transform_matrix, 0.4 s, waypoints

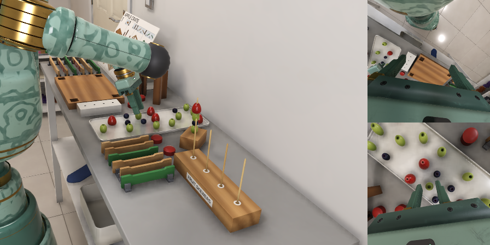R 475 -119 47, 19 -32 -93, -86 -50 0, 34. L 255 138 282, 0 0 -100, 0 100 0, 110. Base. Camera -282 -969 548, 69 58 -43, 67 -74 8
right matrix: 0.467 -0.863 0.191 0.475 -0.801 -0.505 -0.321 -0.119 0.374 -0.003 -0.928 0.047; gripper: 0.034
left matrix: -1.000 0.000 -0.001 0.255 0.000 1.000 0.000 0.138 0.001 0.000 -1.000 0.282; gripper: 0.110
base: 0.000 0.000 0.000

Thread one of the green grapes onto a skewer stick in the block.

right matrix: 0.467 -0.863 0.192 0.475 -0.802 -0.505 -0.320 -0.119 0.373 -0.005 -0.928 0.025
left matrix: -1.000 0.000 0.000 0.256 0.000 1.000 0.000 0.139 0.000 0.000 -1.000 0.282
